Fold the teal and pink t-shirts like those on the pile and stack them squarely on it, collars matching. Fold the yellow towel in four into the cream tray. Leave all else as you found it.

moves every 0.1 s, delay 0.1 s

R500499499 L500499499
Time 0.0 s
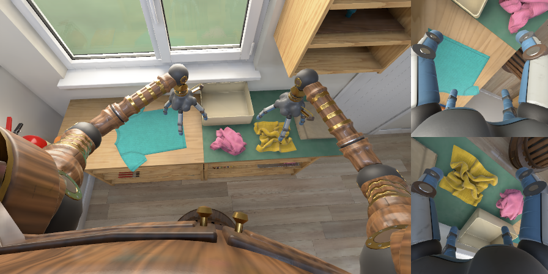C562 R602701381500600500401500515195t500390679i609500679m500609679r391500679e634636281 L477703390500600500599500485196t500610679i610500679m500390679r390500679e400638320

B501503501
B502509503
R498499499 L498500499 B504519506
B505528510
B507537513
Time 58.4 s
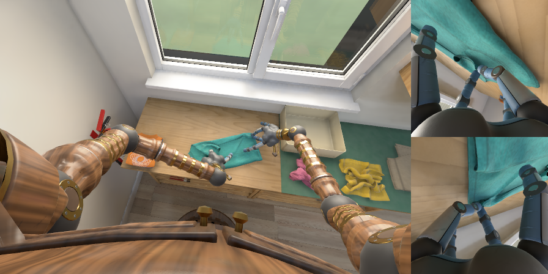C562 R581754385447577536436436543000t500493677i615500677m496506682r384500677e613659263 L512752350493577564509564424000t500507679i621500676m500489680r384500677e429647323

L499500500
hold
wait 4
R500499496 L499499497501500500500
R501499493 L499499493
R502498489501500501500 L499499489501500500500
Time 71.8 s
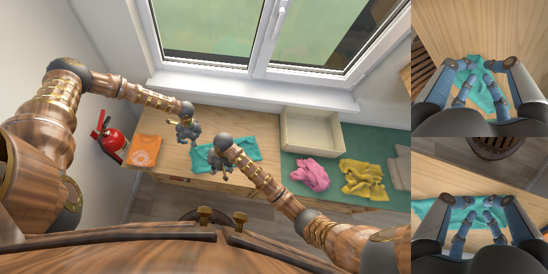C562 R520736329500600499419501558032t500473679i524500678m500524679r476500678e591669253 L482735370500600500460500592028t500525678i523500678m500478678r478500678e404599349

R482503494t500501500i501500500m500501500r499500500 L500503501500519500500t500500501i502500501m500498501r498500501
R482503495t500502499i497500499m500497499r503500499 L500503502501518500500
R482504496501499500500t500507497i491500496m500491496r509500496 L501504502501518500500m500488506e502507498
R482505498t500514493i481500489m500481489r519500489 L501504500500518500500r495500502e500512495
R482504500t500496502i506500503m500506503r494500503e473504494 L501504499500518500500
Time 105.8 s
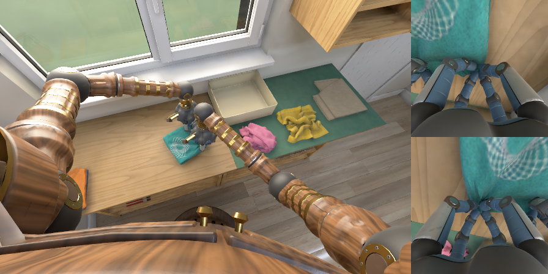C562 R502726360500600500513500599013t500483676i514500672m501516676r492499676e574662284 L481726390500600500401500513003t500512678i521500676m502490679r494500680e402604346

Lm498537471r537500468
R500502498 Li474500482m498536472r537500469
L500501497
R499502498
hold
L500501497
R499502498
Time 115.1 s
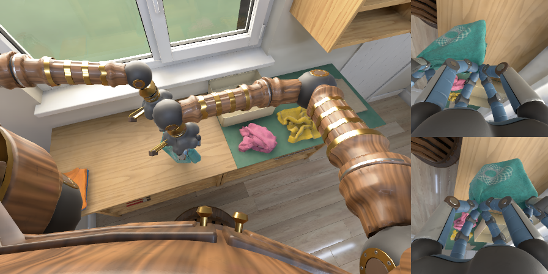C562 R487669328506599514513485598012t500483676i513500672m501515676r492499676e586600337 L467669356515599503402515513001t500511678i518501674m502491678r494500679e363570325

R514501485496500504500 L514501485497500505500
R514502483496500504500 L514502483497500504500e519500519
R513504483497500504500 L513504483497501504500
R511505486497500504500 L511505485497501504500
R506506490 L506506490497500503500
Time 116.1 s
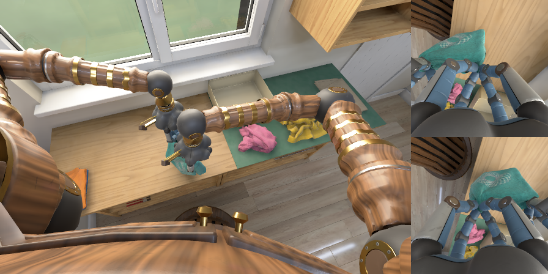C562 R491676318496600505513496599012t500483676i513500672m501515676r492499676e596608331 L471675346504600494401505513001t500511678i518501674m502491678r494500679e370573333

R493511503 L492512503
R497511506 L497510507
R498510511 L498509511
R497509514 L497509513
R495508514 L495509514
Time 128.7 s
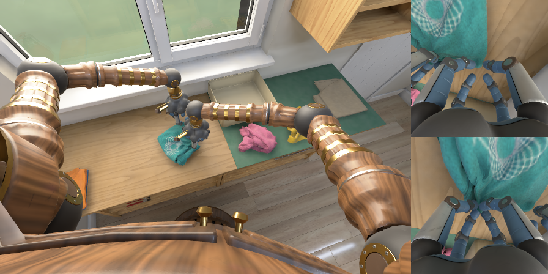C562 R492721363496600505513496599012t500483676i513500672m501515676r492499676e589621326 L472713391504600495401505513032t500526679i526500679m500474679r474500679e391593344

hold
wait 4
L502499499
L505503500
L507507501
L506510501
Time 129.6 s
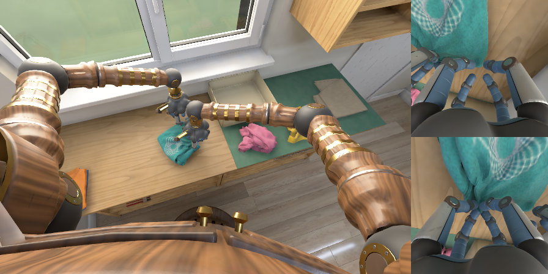C562 R492721363496600505513495599012t500483676i513500672m501515676r492499676e589621326 L473713391504600495401505513032t500526679i526500679m500474679r474500679e392594344

L502511500
L502512499
L502512499
L502511499
L501509499
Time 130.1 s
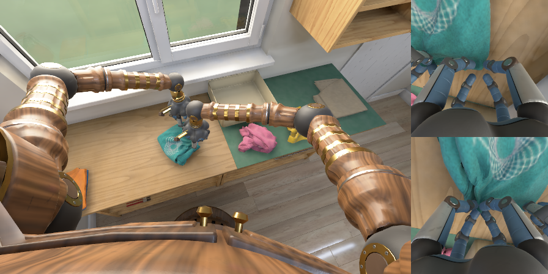C562 R492721363496600505513495599012t500483676i513500672m501515676r492499676e589621326 L474721392504600495401505513032t500526679i526500679m500474679r474500679e396600344

L501507499e506504502
L501505499
hold
hold
L500499498
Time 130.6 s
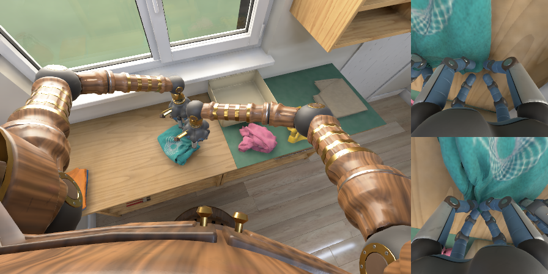C562 R492721363496600505513496599012t500483676i513500672m501515676r492499676e589621326 L474724392504600495401505513032t500526679i526500679m500474679r474500679e397601344

hold
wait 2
Lt500495500i495500500m500505500r505500500
hold
Lt500494500i495500500m500506500r505500500
Lt500495500i494500500m500506500r506500500
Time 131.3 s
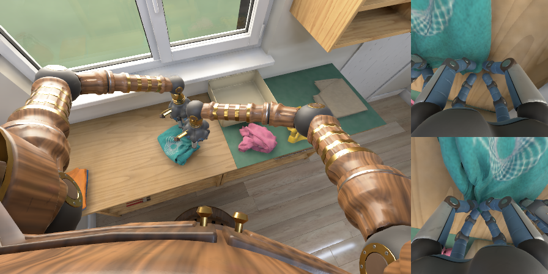C562 R492721363496600505513496599012t500483676i513500672m501515676r492499676e589621326 L474724392504600495401505513025t500522679i523500679m500477679r477500679e397601344

Lt500494500i494500500m500506500r505500500
L501499499t500494500i494500500m500506500r506500500
Lt500494499i493500499m500506499r506500499
Lt500494499i493500499m500507499r506500499
Lt500494499i493500499m500506499r506500499
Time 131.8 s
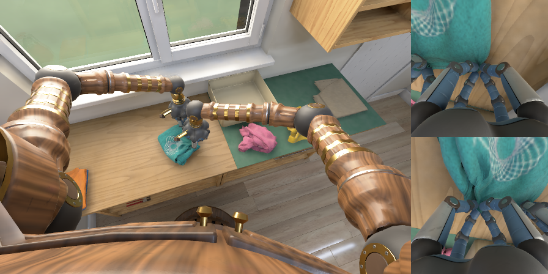C562 R492721363496600505513496599012t500483676i513500672m501515676r492499676e589621326 L474724392504600495401505513008t500513679i516500680m500485679r485500679e397601344

Lt500494500i493501499m500506500r505500500
Lt500493499m500507499r506500499
Lt500492499i497502498m500509501r508500500
Lt500493499m500510499r510500500
Lt500496497i496502497r511500498
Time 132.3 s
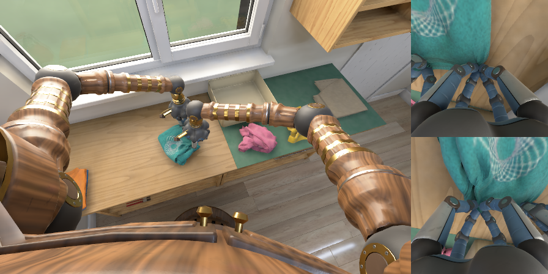C562 R492721363496600505513495599012t500483676i513500672m501515676r492499676e589621326 L474724392504600495401505513001t500510682i515498682m500489684r488500683e397601344

Lt500484491i479502489m499522488r520500486
Lt500473484i466501479m498535477r534500474
Lt500466478i457500468m498545466r543500463
Lt500467477m499544466r543500465
Lt500468478r542501466
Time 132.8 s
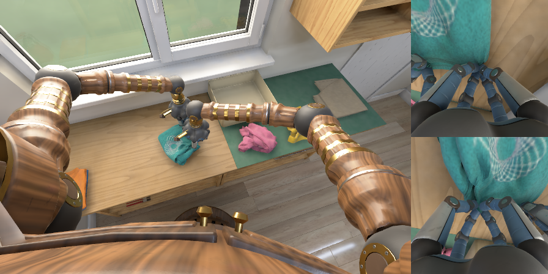C562 R492721363496600505513496599012t500483676i513500672m501515676r492499676e589621326 L474724392504600495401505513000t500506681i511501680m500493682r489499682e397601344

hold
hold
Li460500469
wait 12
R500496498501500500500 L499496498500501500500
R498493497501498499500 L498492497500502499500
R497489496502497499500 L496487495501503498500
R496486495502496499500 L495484494501504498500
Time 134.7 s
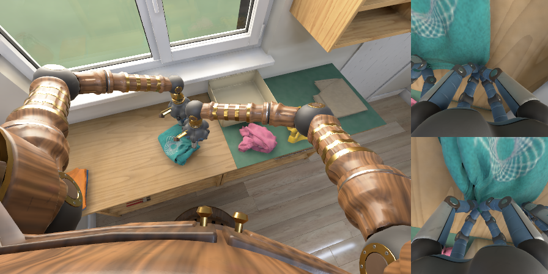C562 R491720362496600506512495599012t500483676i513500672m501515676r492499676e589620326 L473722392505600495401506515000t500506681i511500680m501492683r489498682e395600344

R496485495502495499500 L494483494501504498500t500470479
R496485495502495499500 L494483494500504498500
R495486495502496499500i482500487e495490506 L495484494500505498500e490490497
R496486495502496499500 L495483494501505498500t500499498i496500498m499503496r506502497e490489497
R496485495502496498500 L494483494501504498500e489490496
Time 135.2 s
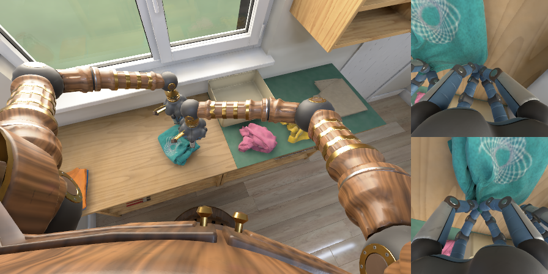C562 R489712360498600510503491599012t500483676i513500672m501515676r492499676e588616329 L470714389509600496403509523000t500506681i511500680m501492683r489498682e387595341

R496485495502496498500 L494484494500504498500t500496497i492500496m499506494r509501495
R496488496501496499500 L495487495500504498500t500489493i482499490m500517489r519502489
R498492497 L497491496t500490494i485499492m500514491r516501490
R500496498500499500500 L500495498t500494496i490499495m500509495r510501494
Lt500496497i493499496m500507496r508501495
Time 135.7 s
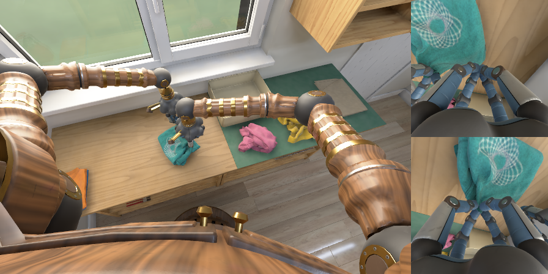C562 R487706359499599512496488599012t500483676i513500672m501515676r492499676e587612331 L468707387512599496405512529000t500508680i513500681m501491681r489499681e381590338

Lt500495497i492499496
Lr509500495
R501499498501500500500 Lt500495497i492498496
R501500498501500501500 L502502499t500502498i499498497m500500497r502500497
R502501498501501502500 L503505499500499502500t500514500i511498499m500486500r488500499
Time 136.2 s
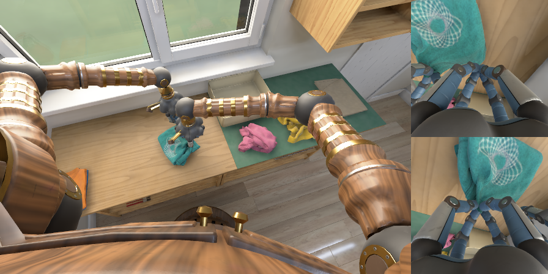C562 R486706358499599512496487599012t500483676i513500672m501515676r492499676e587612331 L467706387512599496405512529000t500509680i513500681m501490681r488499681e381590338

R503502497502501502500 L505508499500498503500t500520500i521498501m500479500r477500501
R503502497502501503500 L506509500499497504500t500519500i517499500m499481500r482500500
R503503497503501503500 L505511500499497504500t500510499i510500499r490500499
R503504497503501503500 L505513500500497504500i503501499
R502505497502501502500 L504514498500498503500r499501499
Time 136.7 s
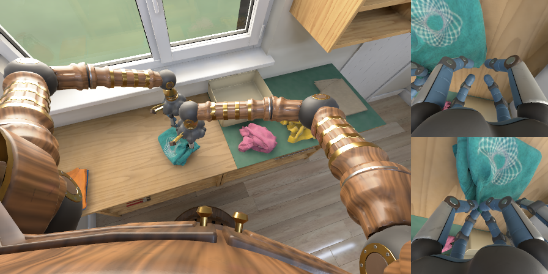C562 R487707358495599516499484599012t500483676i513500672m501515676r492499676e591614329 L469712387507600495404508526041t500531679i531499679m500470679r469499680e386592341

R502505497 L503514497i500501500
R501504498 L502514497m500500499e508508502
R501502499 L501514497t500499501i499501500m500501500r501500500
L501513498m500501500
L502511498t500499500
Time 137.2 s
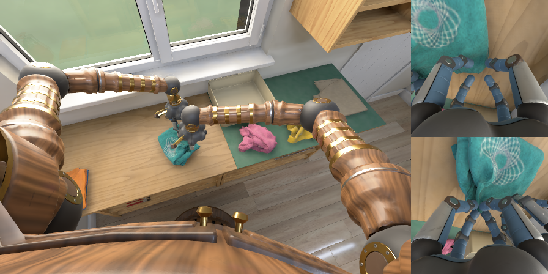C562 R488710357494598518500482598012t500483676i513500672m501515676r492499676e592617328 L470721387504600495403506524043t500531679i531500679m500469679r469500679e391598342

L501509498
L500506499
L501503499
hold
hold
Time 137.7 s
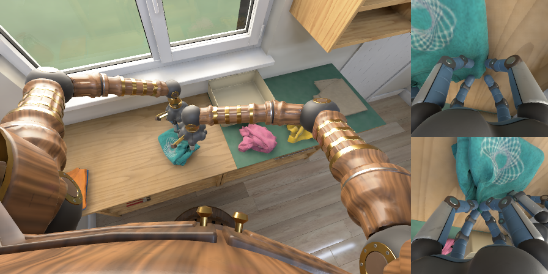C562 R488710357494598518500482598012t500483676i513500672m501515676r492499676e592617328 L470725386504600495403506524042t500530679i531500679m500469679r469500679e392600342

hold
Lt500499500i499500500m500501500r501500500
Lt500495500i495500500m500505500r505500500
hold
Lt500495500i495500500m500506500r505500500
Lt500495500i495500500m500506500r505500500
Lt500495500i495500500m500506500r505500500
Lt500495500i494500500m500506500r505500500
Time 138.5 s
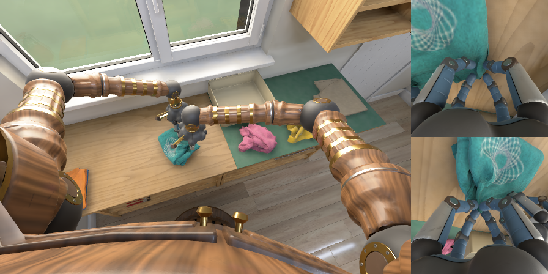C562 R488710357494598518500482598012t500483676i513500672m501515676r492499676e592617328 L471725386504600495403505524027t500523679i525500679m500477679r476500679e392600342

Lt500495500i494500500m500506500r506500500
Lt500495500i494500500m500506500r506500500
Lt500495500i493500499m500507499r506500500
Lt500494500i492501499m500507499r506500500
Lt500494499i492501498m500508498r507500499
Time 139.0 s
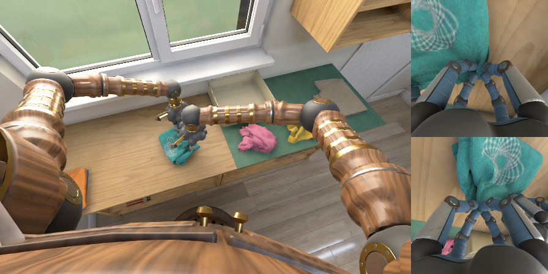C562 R488710357494598518500482598012t500483676i513500672m501515676r492499676e592617328 L471725386504600495403506524014t500517679i519499680m500483680r483500680e392600342

Lt500493499i497501499m500508499r508500499
Lt500496499i498501498m500504498r508500498
Lt500496498i493501497m499507497r506500497
Lt500485491i477501488m499523486r521500487
Lt500476485i465501478m499536476r533500477
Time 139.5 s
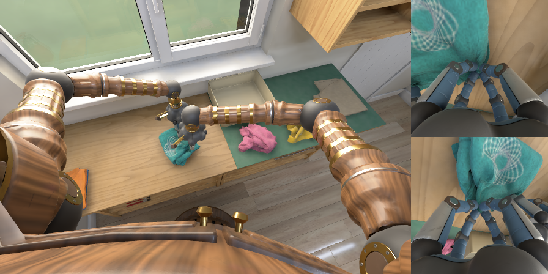C562 R488710357494598518500482598012t500483676i513500672m501515676r492499676e592617328 L471724386504600495403506524008t500513680i518499680m501486681r487500681e392600342

Lt500472480i459501470m498541468r540499469
Lt500473481m498540469r538498470
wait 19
R500498498 L499496498500500499500
R499497497 L498491497500501499500
R497495496500499500500 L496486496500502498500
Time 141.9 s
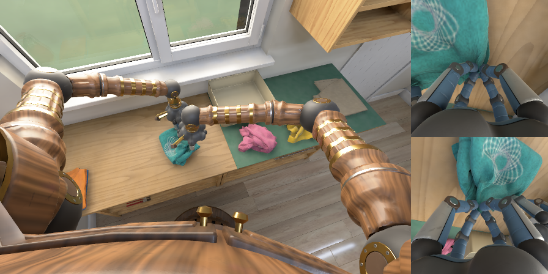C562 R487710357494598518500482598012t500483676i513500672m501515676r492499676e592616328 L470723386505600495403507524003t500511679i516499680m502488680r489502679e390599341

R496494495e495495504 L494481495500502497500e487489496
R496493495501499499500 L494479495500502497500
R496493495501498499500 L495479494500502497500
R496494494 L495479494500502496500
R497494495500499500500 L495480495500503496500
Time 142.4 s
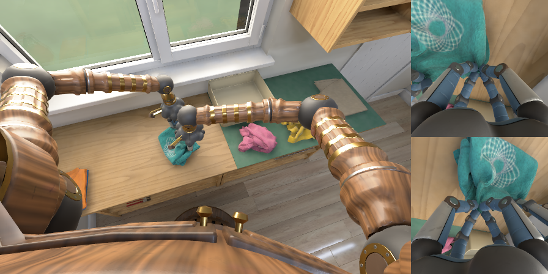C562 R485706355494598518497482598012t500483676i513500672m501515676r492499676e590614329 L467712384511599495405513528003t500511679i515499680m502488680r489502679e381593337

R498495496500499499500 L497484496
R499496497 L498489497499501499500
L500494498
hold
hold
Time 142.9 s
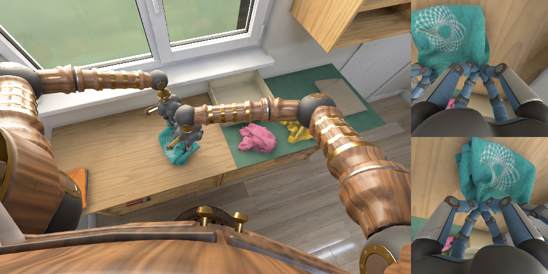C562 R484705354495598518496482598012t500483676i513500672m501515676r492499676e589614330 L466707383514599494406515530003t500511679i515499680m502488680r489502679e378591335

hold
L500499498
hold
R500497499501499500500 L499497498500501499500
R499493498501497500500 L498492497500502499500
R498489497500496500500 L495487495501504500500e494488499
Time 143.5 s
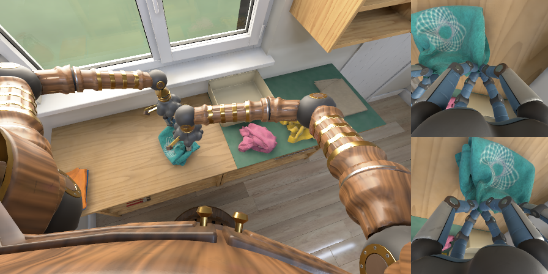C562 R484704354495598519495481598012t500483676i513500672m501515676r492499676e589614330 L465707382515599493406516531003t500511679i515499680m502488680r489502679e378591335

R497484495500494499500 L492482493501506500500
R496481494500493498500 L490479491500507499500
R494481493500492498500e493485509 L488479489500508499500
R491481492501491499500e492485509 L486479489501509499500
R490482491501491499500e492487507 L486480488501509499500
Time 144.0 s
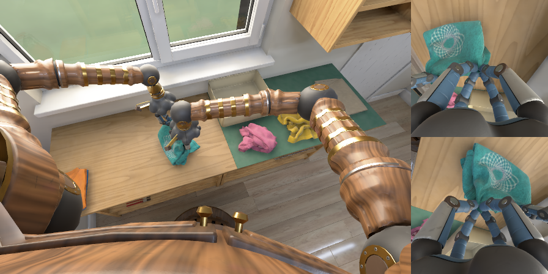C562 R481695352495598518482481596012t500483676i513500672m502515676r492499676e587608333 L459697378515599493411516543003t500511679i515499680m502488680r489502679e371583332

R490484490500491498500 L485483488500509499500
R490486489500490498500 L485485487500510499500
R488488488500490499500 L484487487501510499500
R486489487501491499500 L484487486501509499500
R484489485501491498500 L483488485501509499500
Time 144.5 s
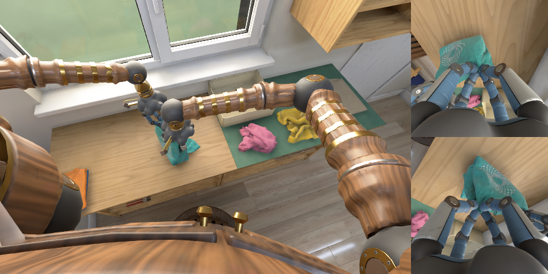C562 R474688346494598518464481591012t500483676i513500672m502515676r492499676e582602337 L451688372516598492421517559003t500511679i514497679m503489680r490502679e363575324

R482489483500490498500e478490506 L482488485502510499500e487487486
R480490482500490498500 L482490484502510500500
R479491481501491498500 L481491484501509500500
R479493481501491499500 L481492484501509499500
R480495481500491499500 L483494484501509499500
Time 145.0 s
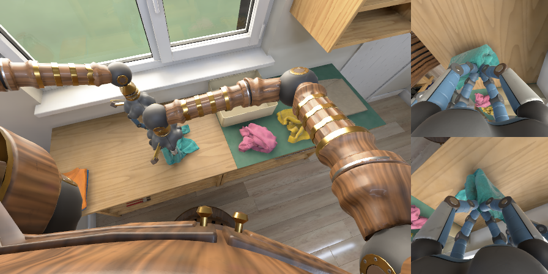C562 R462682337494598519446481582012t500483676i513500672m502515676r492499676e568598340 L439683363516598492435516574003t500511679i514497679m502489680r490502679e353567312

R483496483500493499500e478496501 L485495486501507500500
R486497486500495499500e481495501 L489497489500506500500
R491498491500496499500 L493498492500504500500
R497499496 L497499496
hold
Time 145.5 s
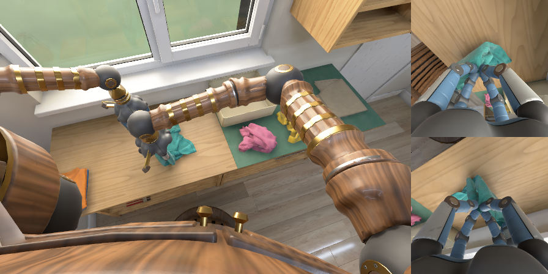C562 R455681331495598518438483577012t500483676i513500672m502515676r492499676e560596340 L434681358516598492442516580003t500511679i514497679m502489680r490502679e350565307

hold
hold
hold
R502499499 L502499499 B500500501
R504499499 L505499501500501500500 B500501502
R506499500500501500500 L507499502 B499502504
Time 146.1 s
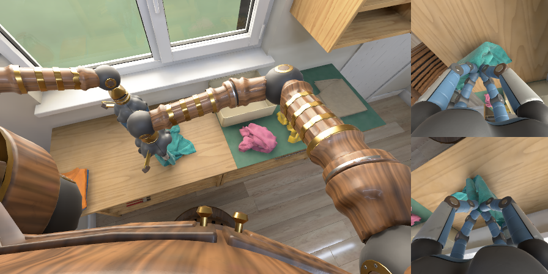C562 R456681331495598518438482577012t500483676i513500672m502515676r492499676e560596340 L434682358516598492442516580003t500511679i514497679m502489680r490502679e350565307

R508499502 L509499503500501500500 B499502506
R510499502500502500500 L511499503501502500500 B499503509
R513499503 L514499504501502500500 B498504511
R515500503500502500500 L517499505500503500500e511500518 B498504512
R516499503500503500500 L519499506500503501500e513502520 B498504513
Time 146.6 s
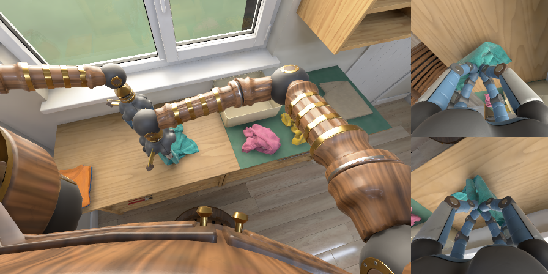C562 R461681333495598518441482579012t500483676i513500672m502515676r492499676e565597340 L440682361516598491444516582003t500511679i514497679m502489680r490502679e353566312

R518499505500503500500 L521498507500503501500e514504520 B498505515
R519499505500503500500 L523499508500503500500e515506520 B497506516
R521500504500503500500 L524499508501503500500e516507520 B497506517
R522498505500504499500 L525498508501504500500e517504521 B497506519
R524499504500504499500 L528499507500504500500 B497507521
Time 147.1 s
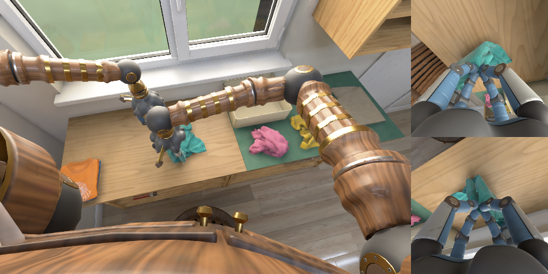C562 R471682336496598519446482582012t500483676i513500672m502515676r492499676e575597340 L452682366514598490449516585003t500511679i514497679m502489680r490502679e361568323

R525500504500504500500e522499498 L530499507500504500500 B497507521
R526500505500504500500e523497498 L530499508501505500500 B497507521
R527499505500504500500e524497497 L532499508501505500500 B497508523
R527499504500505500500 L533499507500504500500 B496508523
R527499503500505499500 L532499506500504500500 B496508523
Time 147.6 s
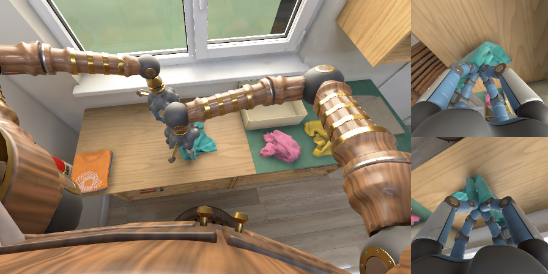C562 R483681339497598519452482586012t500483676i513500672m502515676r492499676e587595338 L466681370514598489456516589003t500511679i514497679m502489680r490502679e371570334

R528499502500504499500 L533499505501505500500e527505521 B496508524
R529499502500504500500 L533498505501505500500e529504521 B496508524
R528500502500505500500 L533499505500505500500e528506519 B496508523
R528500501500505500500 L533499504500505500500e527506517 B497508523
R528499501500504499500 L533499503501504499500e528506516 B497508523
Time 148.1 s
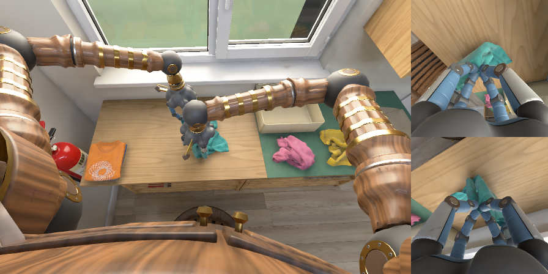C562 R499681341499598519461482590012t500483676i513500672m502515676r492499676e602595334 L486681374512598487465516592003t500511679i514497679m502489680r490502679e387574346

R527499501500504499500 L532499503501504499500e528505515 B496507523
R525499500500504500500 L530499503500504500500 B496507522
R524499499500504500500 L529498501500504500500 B497507520
R524499499500504500500e521496491 L529499500501504500500 B497507519
R523500500500504500500e520495491 L527500501501504500500 B497506519
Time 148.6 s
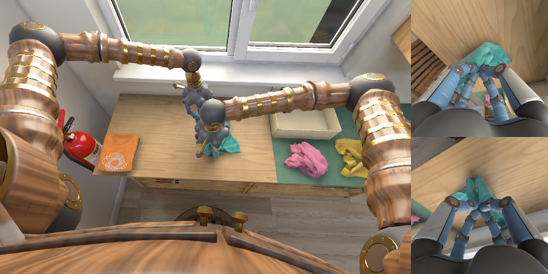C562 R512681342501598519468482593012t500483676i513500672m502515676r492499676e614595329 L501681376512598486472516595003t500511679i514497679m502489680r490502679e400576353

R521500499499503500500e518497491 L525499501501503500500 B498506517
R519499498499503499500e516498492 L523499499500503500500 B498505516
R517499498500503499500e515499492 L520499499500503500500 B498505514
R515499498500502500500e513498492 L517499499501503500500 B498504513
R513499497500502500500e512498493 L515499499501502500500 B498504511
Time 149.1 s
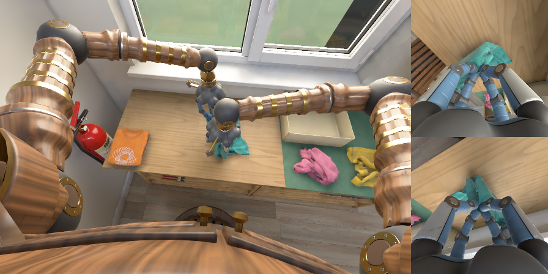C562 R524681342503598519474482595012t500483676i513500671m502515676r492499676e624593324 L515681376511598486479516596003t500511679i514497679m502489680r490502679e413577357

R511500498e509498495 L513499499500502500500 B498503509
R509500498500501500500e507498496 L510499499 B499503507
R506499498500501500500 L507499499 B499502506
R504499499 L505499499501501500500 B499501504
L503499499
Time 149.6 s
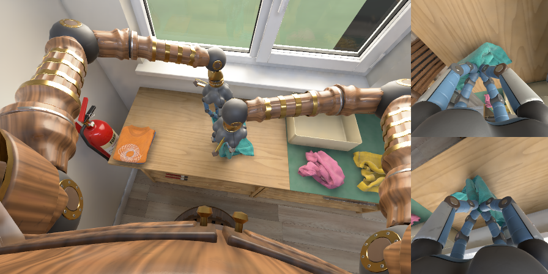C562 R528681342503598519477482596012t500483676i513500671m502515676r492499676e628592322 L520681376510598486481516597003t500511679i514497679m502489680r490502679e418578359

R501499498
hold
hold
hold
hold
hold
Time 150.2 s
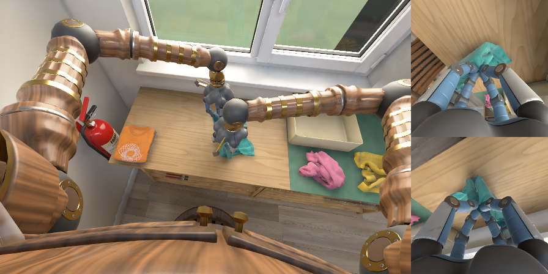C562 R529681342503598519477482596012t500483676i513500671m502515676r492499676e628592321 L521681376510599486482515597003t500511679i514497679m502489680r490502679e419578359

hold
L499499498
R495500498500498498500 L495500497501502499500
R489502496500496497500 L489501497501504498500
R482503495500494496500 L483503496502506496500
R478505494500493495500 L479505494503507495500
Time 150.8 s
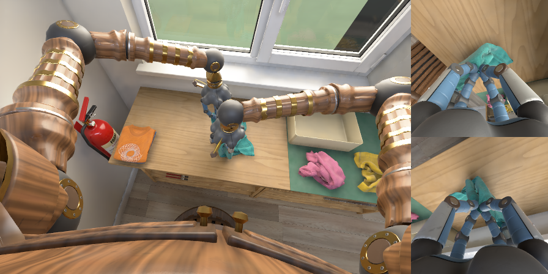C562 R526682341505598519472483595012t500483676i513500671m502515676r492499676e625592324 L518682375512598487486515598003t500511679i514497679m502489680r490502679e415578358

R476506494499492494500 L477506493503508495500
R475507493499491493500e463500519 L476507493503509495500e472504488
R475508493500491493500e461499518 L476508494503510494500e472505487
R476509493500491494500e461501515 L476509494503510494500e472507486
R477510492500491494500e463503512 L477510494503509495500
